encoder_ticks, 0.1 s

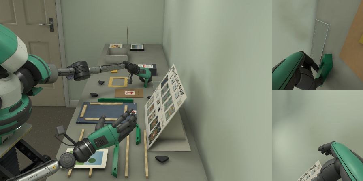R joints 46 52 -39 108 19 12 125, 566 -88 277, 10 98 17, 91 -16 38, 96, tips 15 -12 123, 21 106 124, 4 106 125, -13 107 122, -28 104 102. L joints 64 61 -27 22 55 -31 -56, 497 856 20, -3 67 -74, -99 -10 -5, 3, tips 15 -34 124, 16 -59 125, 6 -44 69, -10 -40 61, -21 -40 55. Torso joints 230. Base. Camera 815 -915 760, -20 89 -41, 98 22 2
2573,2640,1603,3272,2267,2181,3465,96,15,-12,123,21,106,124,4,106,125,-13,107,122,-28,104,102,2781,2742,1745,2296,2679,1697,1412,3,15,-34,124,16,-59,125,6,-44,69,-10,-40,61,-21,-40,55,230,0,0,2048

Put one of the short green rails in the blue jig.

2573,2640,1603,3272,2267,2181,3465,96,15,-12,123,21,106,124,4,106,125,-13,107,122,-28,104,102,2781,2743,1745,2298,2678,1696,1413,0,17,-49,118,18,-44,120,6,-43,67,-10,-40,59,-21,-40,53,230,0,0,2048
